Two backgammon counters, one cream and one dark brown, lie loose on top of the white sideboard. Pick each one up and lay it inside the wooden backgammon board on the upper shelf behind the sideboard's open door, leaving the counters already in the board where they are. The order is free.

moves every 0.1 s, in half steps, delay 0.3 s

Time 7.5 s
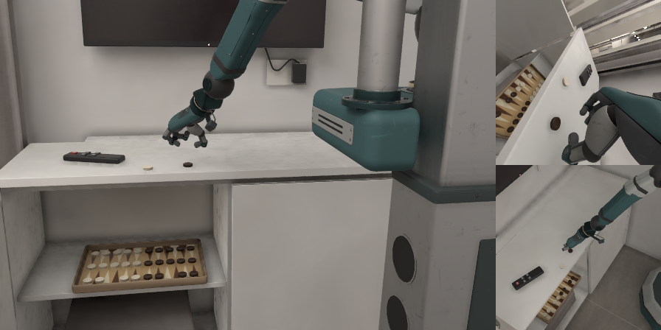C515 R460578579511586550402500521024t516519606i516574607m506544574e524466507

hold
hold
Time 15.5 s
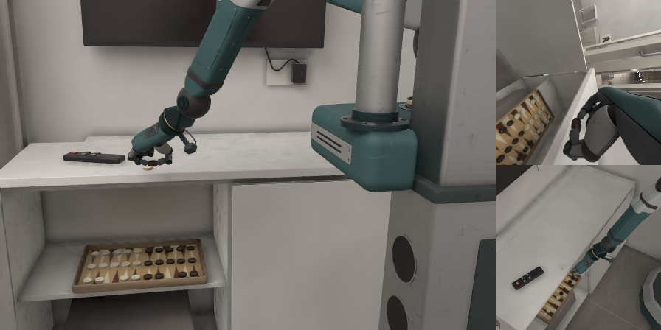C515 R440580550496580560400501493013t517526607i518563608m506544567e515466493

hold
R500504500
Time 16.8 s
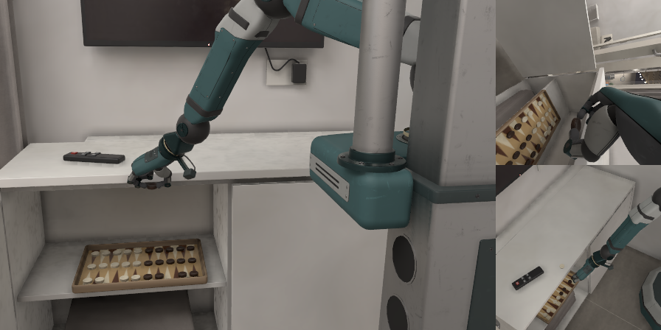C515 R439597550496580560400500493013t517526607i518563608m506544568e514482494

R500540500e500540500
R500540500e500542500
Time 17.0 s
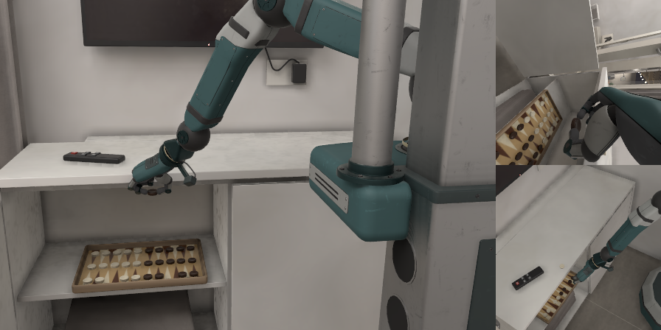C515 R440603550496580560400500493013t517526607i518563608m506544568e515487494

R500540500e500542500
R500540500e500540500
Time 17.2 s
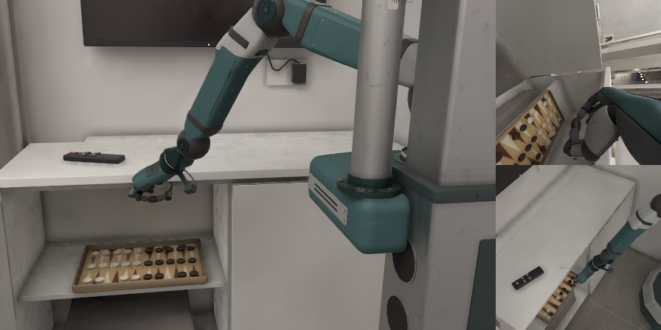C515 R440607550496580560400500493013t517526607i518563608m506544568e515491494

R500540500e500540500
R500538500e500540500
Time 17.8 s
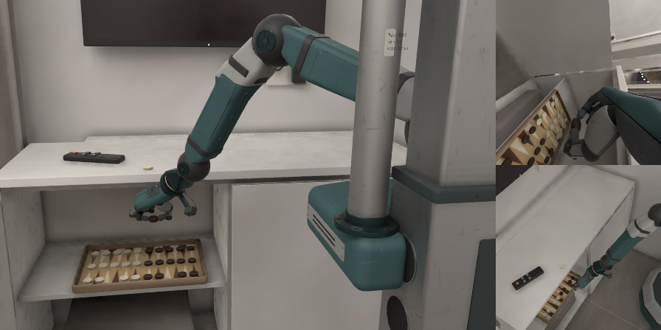C515 R440620550496580560400500493013t517526607i518563608m506544568e515505494

R500536500e500538500
R500540500e500540500
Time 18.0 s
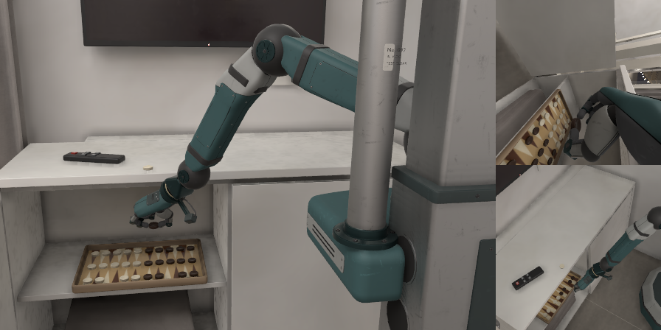C515 R439625550496580560400500493013t517526607i518563608m506544568e515509494

R501540498e500540500
R500540500e500540500
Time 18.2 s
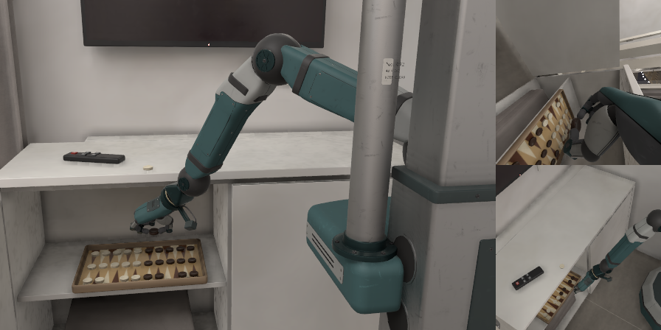C515 R439629550496580560400500493013t517526607i518563608m506544568e515513494

R500536500e500538500
R500538500e500538500
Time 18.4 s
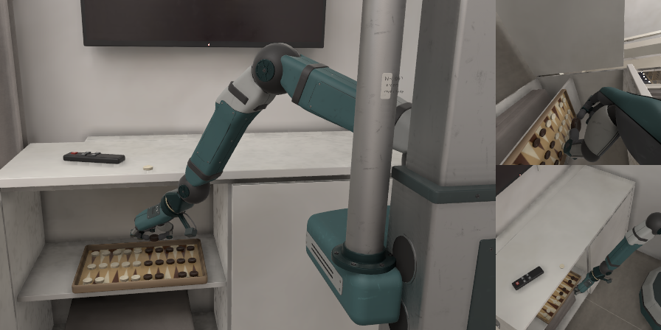C515 R440632550496580560400500493013t517526607i518563608m506544568e515518494

R500538500e500538500
R500540500e500538500
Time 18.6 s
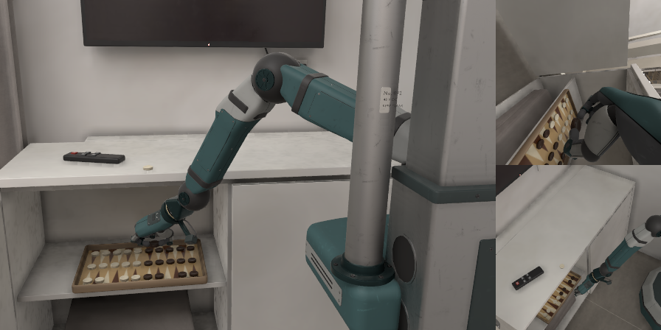C515 R439638550496580560400500493013t517526607i518563608m506544568e515522494

R500536500e500536500
R500534500e502534500
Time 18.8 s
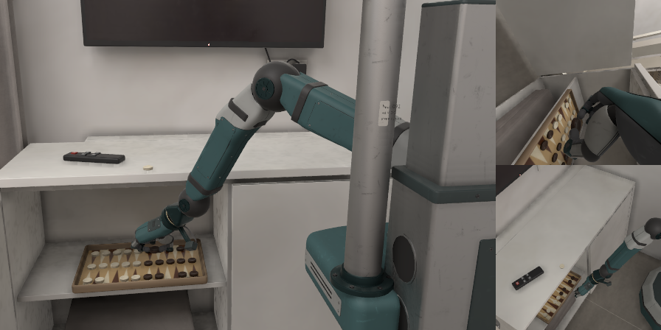C515 R439641550496580560400500493013t517526607i518563608m506544568e514526494

R500534500e502536500
R502538500e502540500
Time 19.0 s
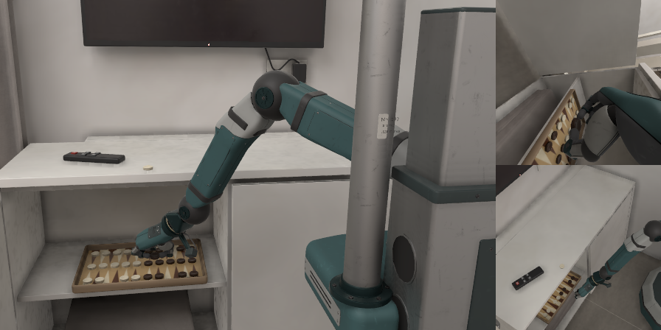C515 R439645550496580560400500493013t517526607i518563608m506544568e514531494

R502540500e500540500
R500538500e500538500
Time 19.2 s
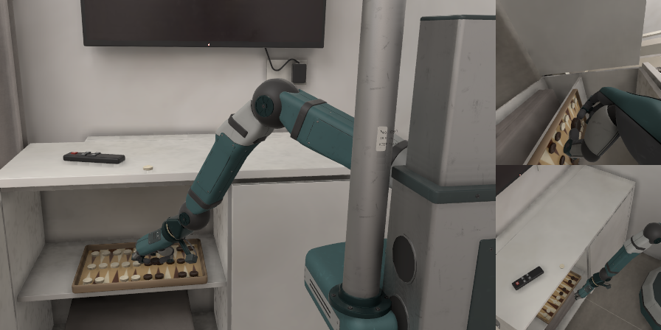C515 R439650550496580560400500493013t517526607i518563608m506544568e515535494

R500532500e501534498
R500522500e503526497
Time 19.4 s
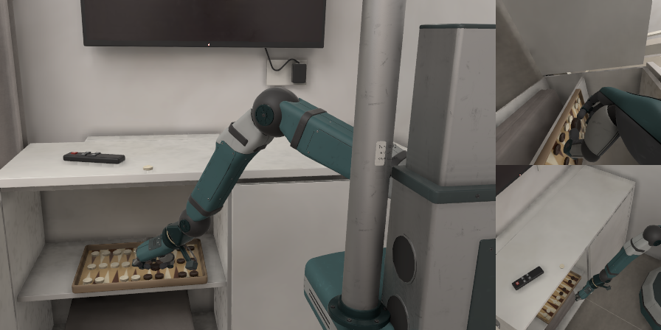C515 R440654550496580560400500493013t517526607i518563608m506544568e515539493

R500514500
hold
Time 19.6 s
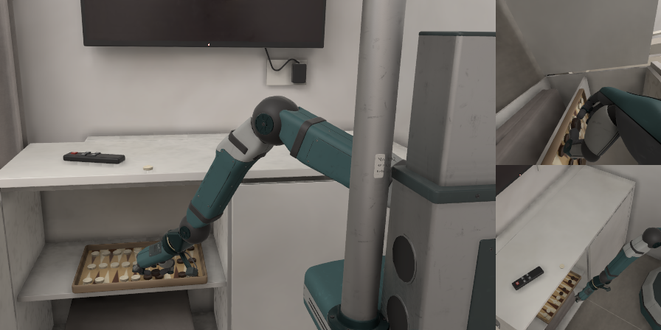C515 R440657550496580560400500493013t517526607i518563608m506544568e515543493

hold
hold
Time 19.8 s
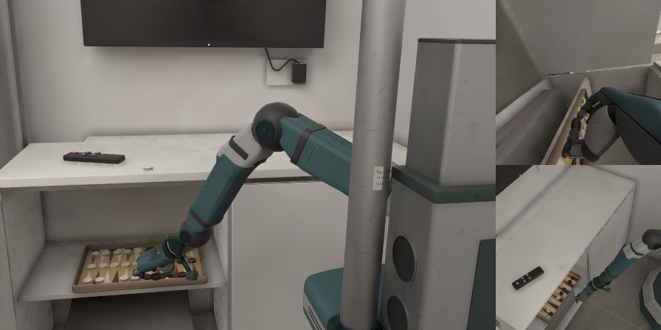C515 R440659550496580560400500493013t517526607i518563608m506544568e515545493

hold
R497508523500502500500
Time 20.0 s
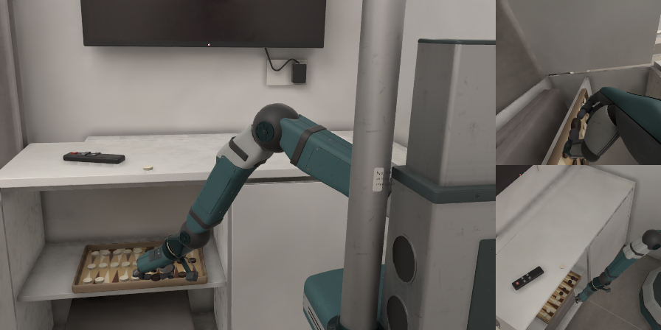C515 R440659550496580560400500493013t517526607i518563608m506544568e515545493

R491516549500506502500
R488524573500508502500
R486526588500510500500
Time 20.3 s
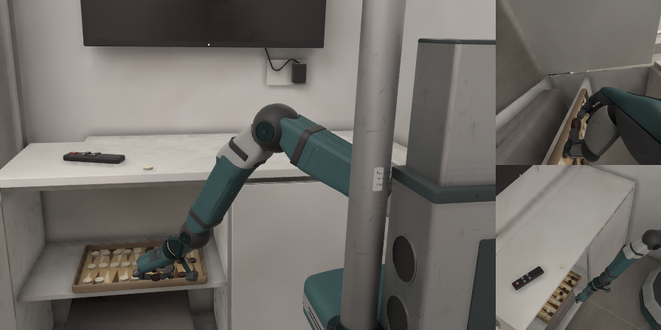C515 R439659552497580560400501493013t517526607i518563608m506544568e515546494

R486528596500510500500
R486528596502510500500
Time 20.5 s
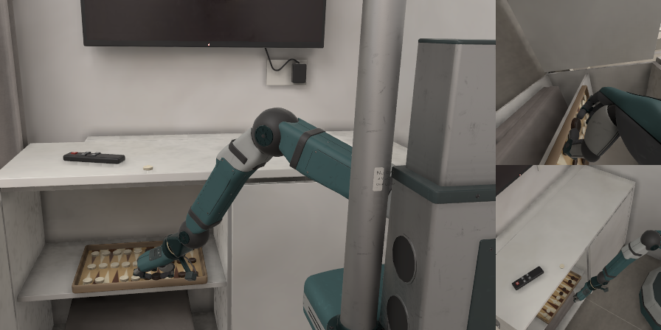C515 R438662560498580560400500497013t517526607i518563608m506544568e515551497

R488526587502508501500t498501498i500496498
R489522577500508502500t498502498
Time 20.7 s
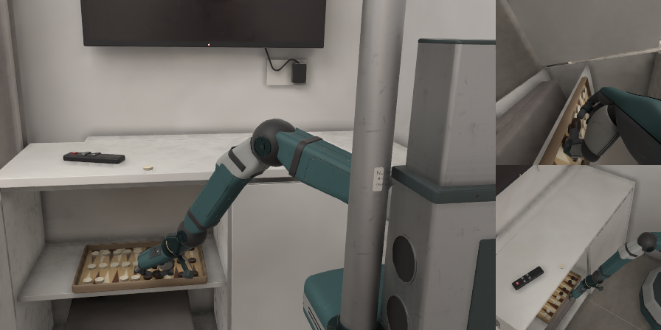C515 R437665570501580560400501501013t517526607i518563608m506544568e515560501

R490520564500506502500t499502498m500500499
R495520550502504501500i501495498
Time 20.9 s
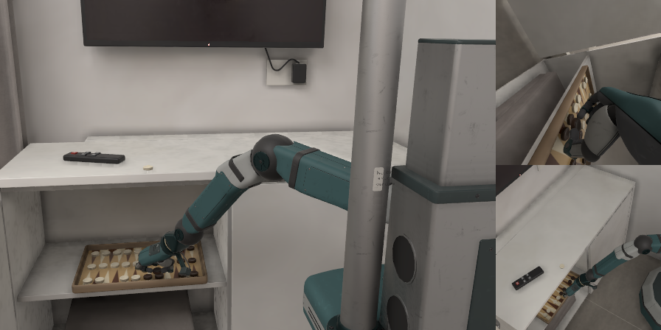C515 R435667578503580560400501503013t517526607i518563608m506544568e515569505

R497520530t500502499m500500498
R499520515500502500500
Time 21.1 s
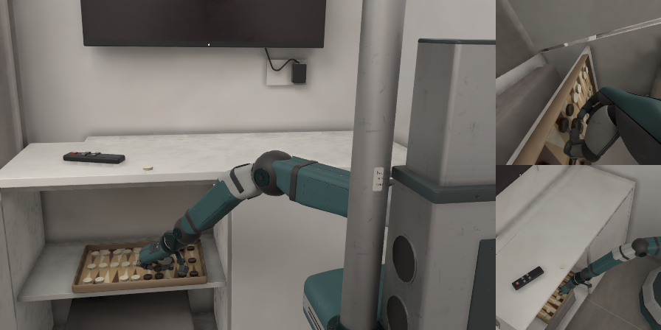C515 R434670586504580560400500506013t516526607i518563608m506544568e516579507

R501518506
R500516502t499501499i500496498m500500501
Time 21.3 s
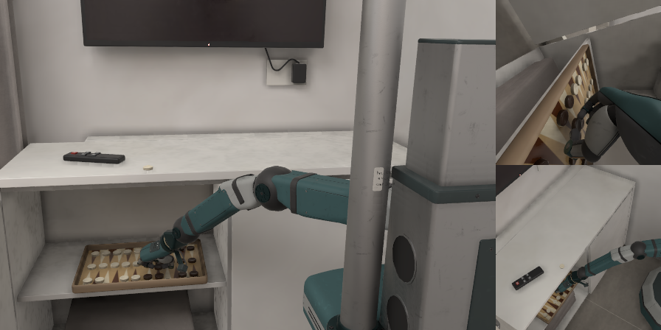C515 R434672590505580560400500508013t517526607i518563608m506544567e517585507

R498508500502500501500
Rm500500502
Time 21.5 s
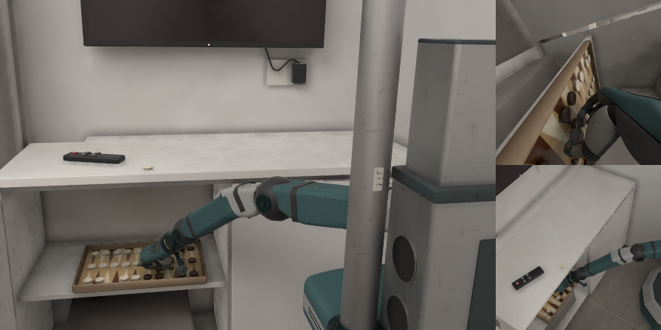C515 R434674592505580560400500508013t517526607i518563608m506544566e517589507

Rt500501499
hold
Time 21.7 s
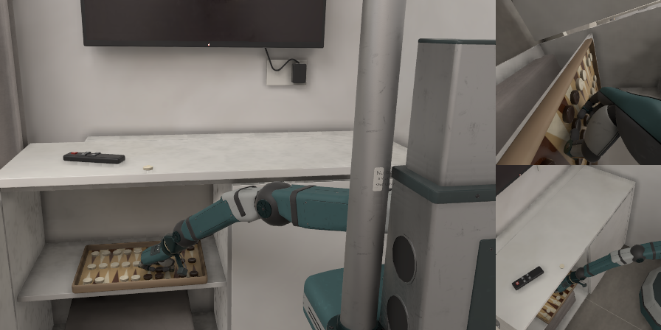C515 R434675592505580560400500508013t516526607i518563608m506544566e517590507

Ri500497499
R502502500t500501500i500499500
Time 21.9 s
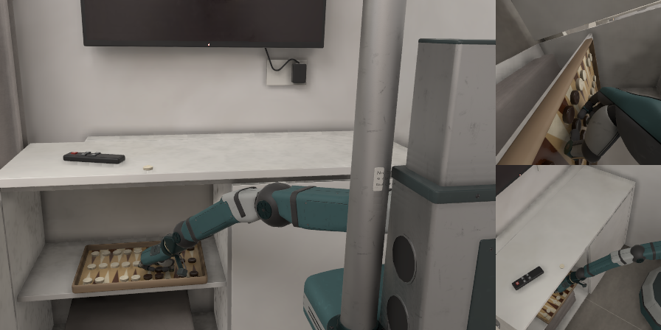C515 R434675592505580560400499508013t516525607i518563607m506544568e517590507

R502500500t500499500i500501500
Rt500496501i500503500
Rt499495501i499504500
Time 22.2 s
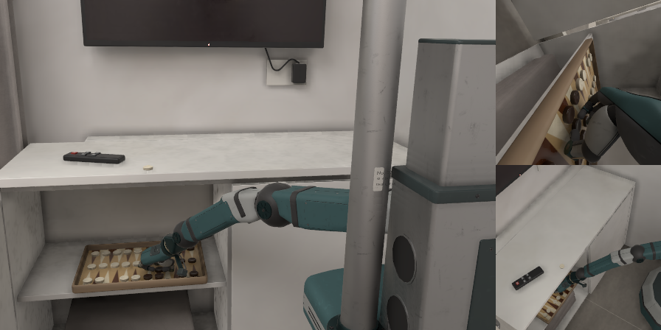C515 R434675592505580560400500508013t516525607i518563608m506544568e517590507

Rt499496500
R500500500
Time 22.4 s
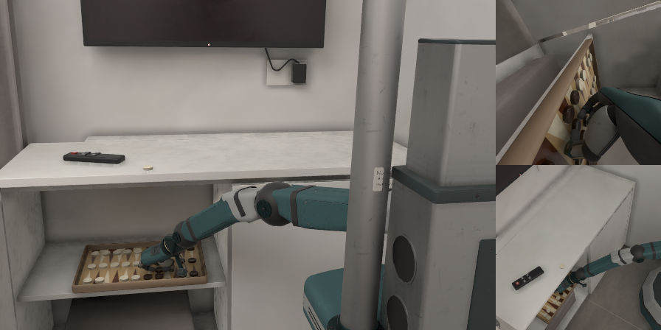C515 R434675592505580560400500508015t516524607i518564607m506544568e517590507

R500496498t500496500i499508500m500500501
R500480492t501498500i499509500m500499503
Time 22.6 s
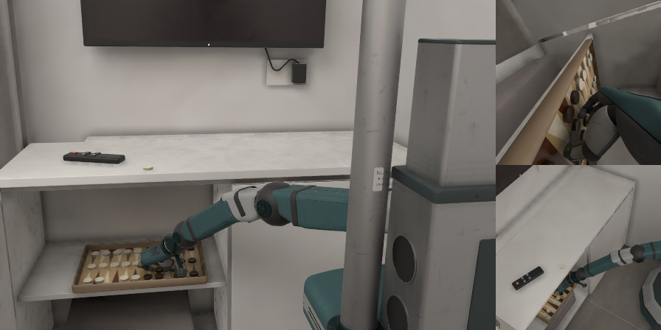C515 R434675592505580560400500508019t515521607i517566608m506544568e517590507

R500464482500498500500t501500500i499507500m500499505
R505464450500494500500t501501499i500502500
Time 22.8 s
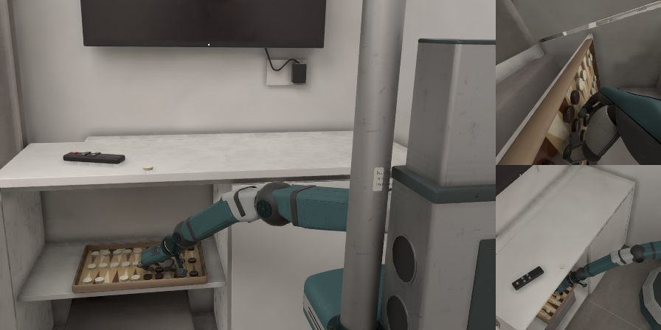C515 R434674591505580560400500508023t515519607i517570608m506544568e517589507

R510472420500492498500m500500503
R514474404500490498500i500499500
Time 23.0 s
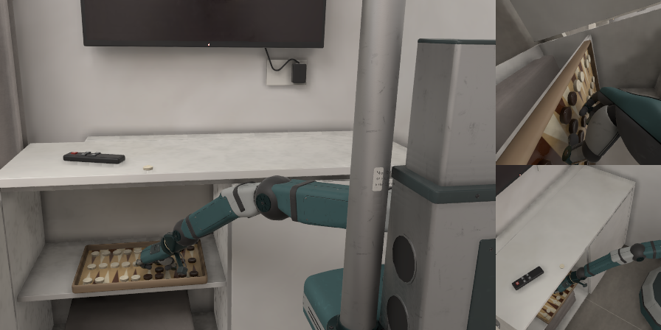C515 R434670588504580561400499507025t516519607i516575608m506543572e517582507

R518474401498490500500m500500501
R518466403498490500500
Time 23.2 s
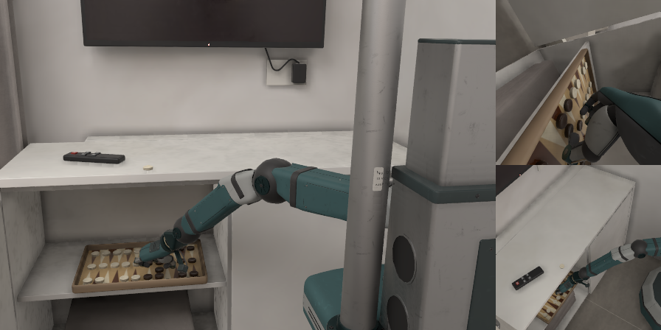C515 R435668581502579561400500504024t516520607i516575608m506543573e515570505

R517456408498490499500
R512440419498492499500
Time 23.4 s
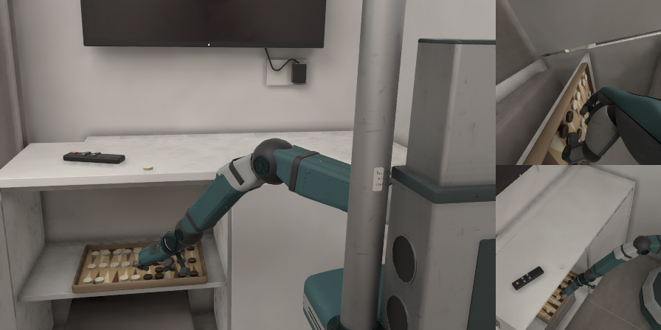C515 R437665570500579561400499500024t516520606i516574608m506543573e515559501

R510424436496494499500
R506410455
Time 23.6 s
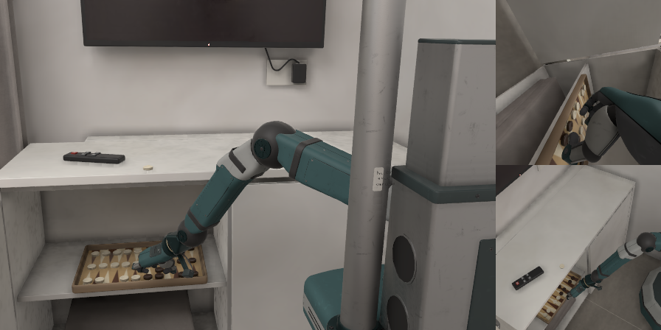C515 R438660560498579561400500497024t516520606i516574608m506543574e515550497

R500400473496498499500
R497396488496500499500
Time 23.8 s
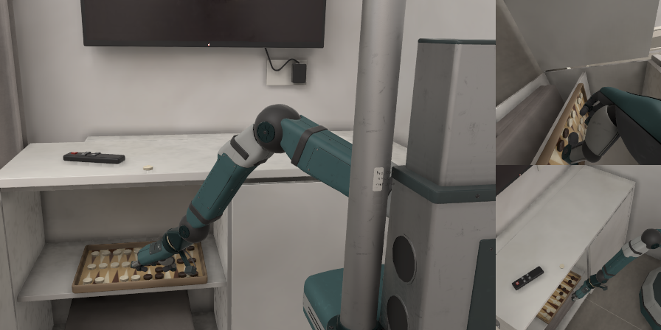C515 R440652553496580560400500494024t516520606i516574608m506543574e517541493

R498394499496502499500
R496394501496502499500
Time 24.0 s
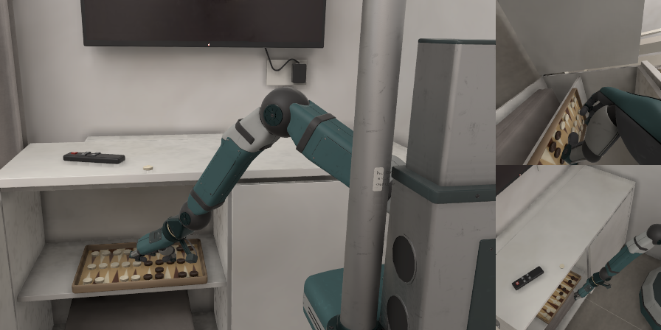C515 R440638549496581559400500494024t516520606i516574608m506543574e520532489

R496394501496502499500
R497394503496504499500
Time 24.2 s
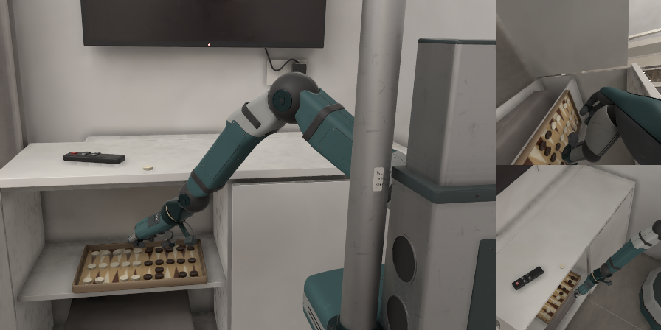C515 R440630549496581558400500494024t516520606i516574608m506543574e524526486

R497394503
R498394500496502499500
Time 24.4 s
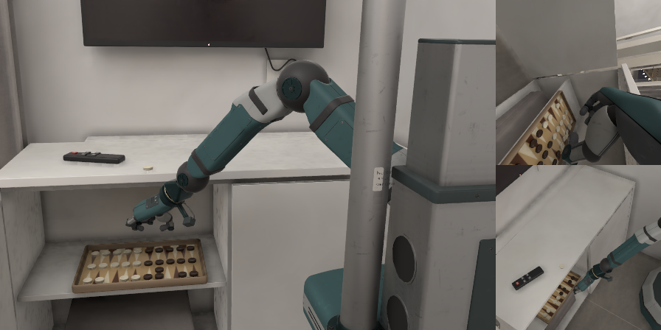C515 R439618549497582557400500495024t516520606i516574608m506543574e528521484

R497394503496502499500
R496396509496504501500
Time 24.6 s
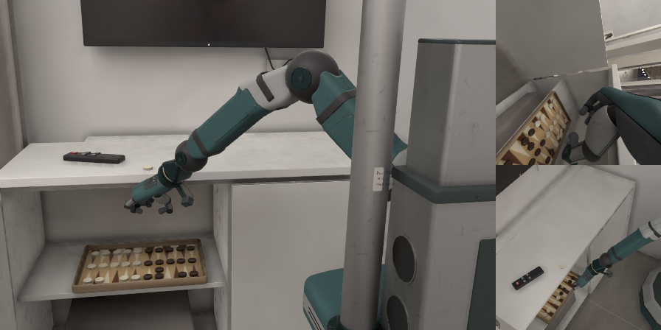C515 R439604549498583555400500496024t516520606i516574608m506543574e532516481

R493406522496506501500
R488434554498508500500
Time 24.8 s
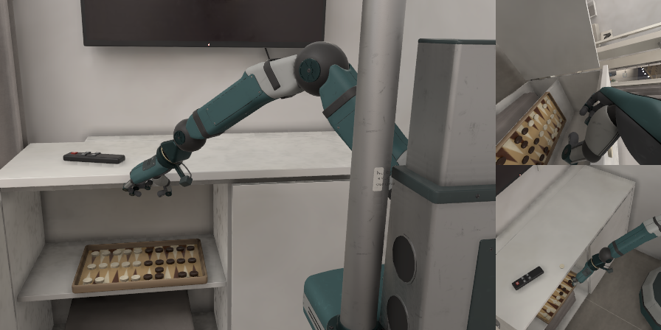C515 R438595549498584555400500497024t516520606i516574608m506543574e535513479

R484466582500510500500
R483492584500510500500
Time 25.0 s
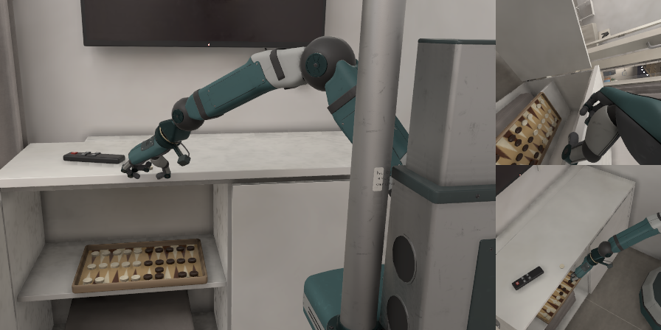C515 R437582552500585553400500500024t516520606i516574608m506543574e536512479

R486504573500508500500
R492508551
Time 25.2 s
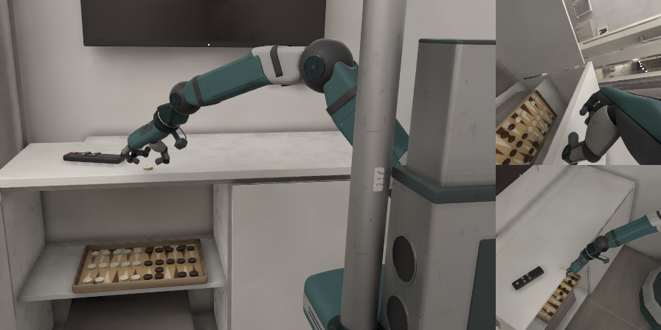C515 R436580560501585553400500503024t516520606i516574608m506543574e534516483

R497504530
R499500513500502502500
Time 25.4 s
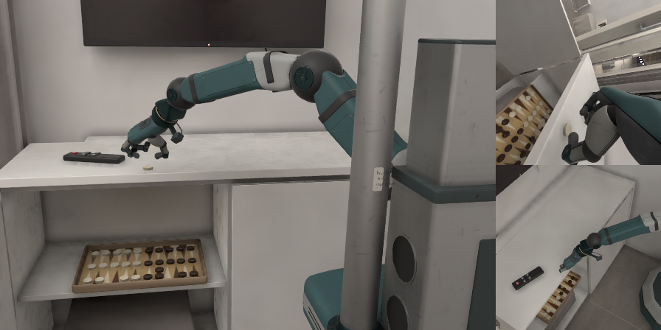C515 R434580568503585552400500506024t516520606i516574608m506543574e530521488

hold
hold
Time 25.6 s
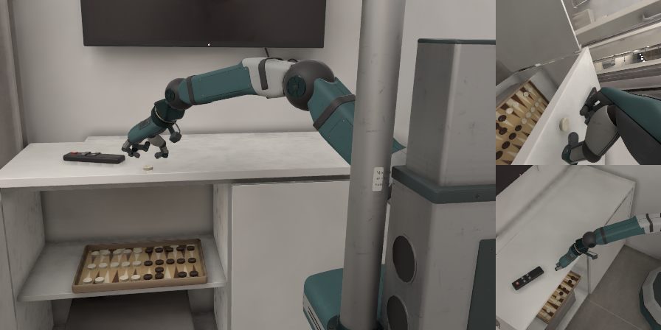C515 R434581571504585553400500507024t516520606i516574608m506543574e529523490

hold
hold
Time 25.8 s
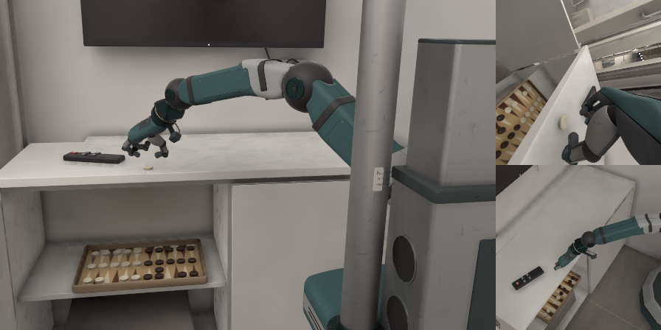C515 R434581571504585552400500507024t516520606i516574608m506543574e529524490

R499514502
R499528502502498500500
R499536502
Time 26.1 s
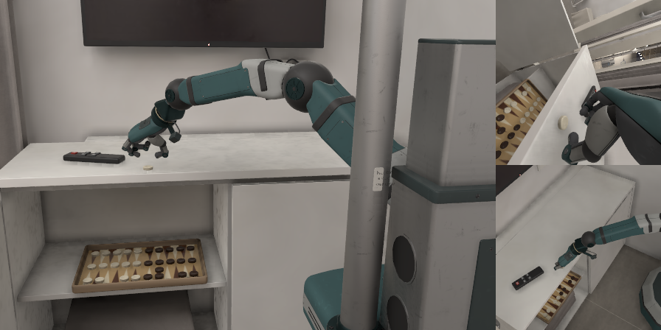C515 R434581571504585552400500507024t516520606i516574608m506543574e529524490

R498532500500500500500
R498526500
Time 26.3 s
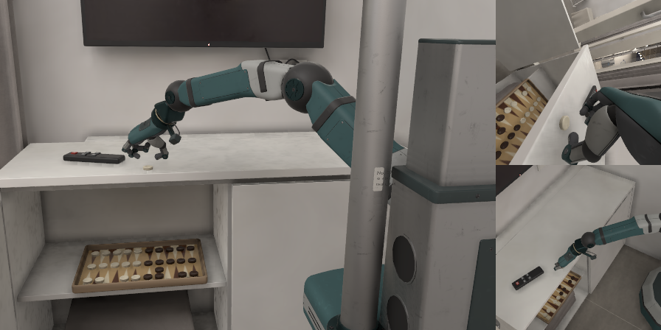C515 R434585572504585553400500507024t516520606i516574608m506543574e529524490

R498516500
R500506500
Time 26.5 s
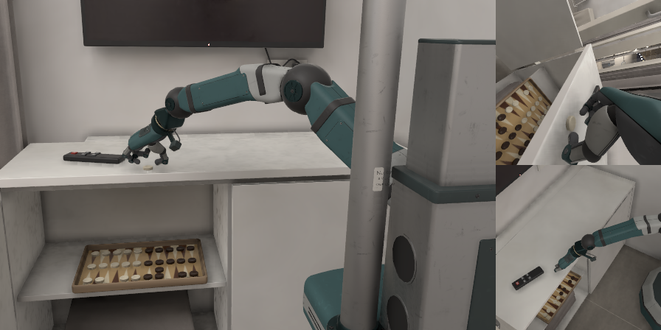C515 R433588572504585553400500507024t516520606i516574608m506543574e528525491

hold
hold
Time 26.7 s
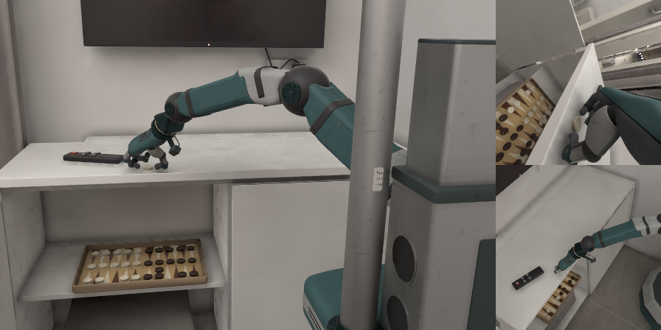C515 R433589572503585553400500507024t516520606i516574607m506543574e528526491

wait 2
Rt501511500i501489500
hold
Ri501488500
Rt501506500i501495500
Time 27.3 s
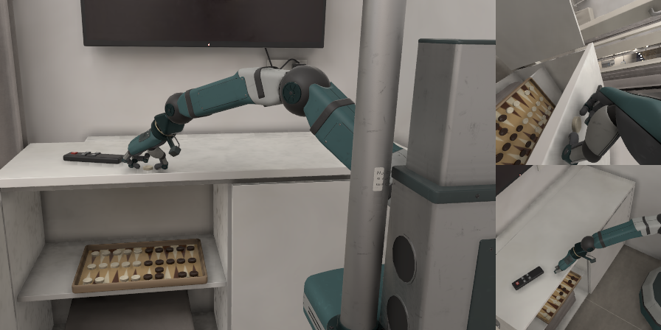C515 R433589572503585553400500507024t516520606i516574607m506543574e528526491

Rt500495499i500499499
Rt500497498i501497498m500500498
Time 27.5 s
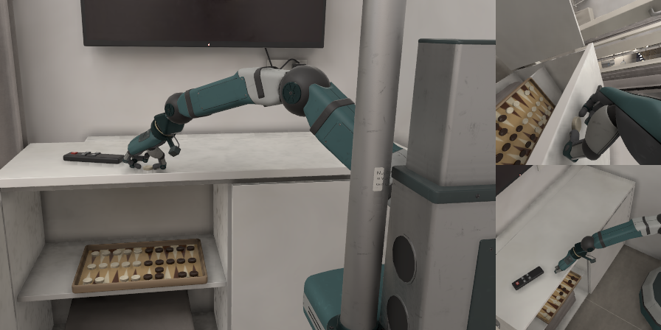C515 R433589572503585553400499507011t517528607i517566608m506543574e528526491

Rt500498498i501496498m500500497
Rt501502499i501495499m500500497
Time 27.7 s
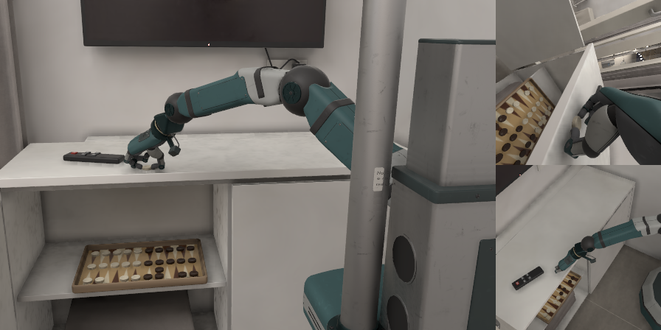C515 R433589572503585553400500507011t517528607i517565608m506543574e528526491

Rm500500497
Rt500503500m500500497
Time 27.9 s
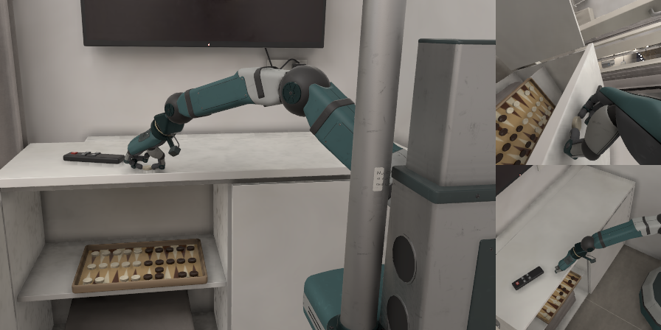C515 R433589572503585553400500507014t517525606i518564606m506543573e528526491

Ri500496499m500500497
Rm500500497
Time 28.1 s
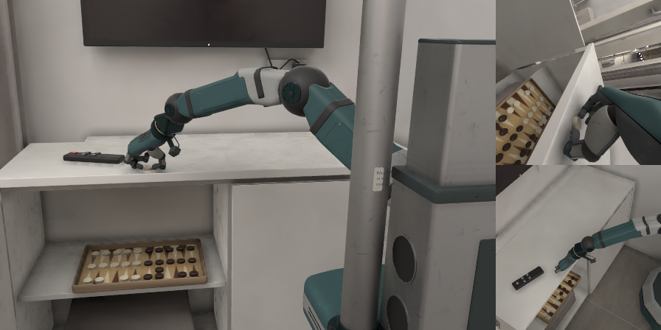C515 R433589572503585553400500507013t517526606i518563606m506543571e528526491

Rm500500497
R500498500
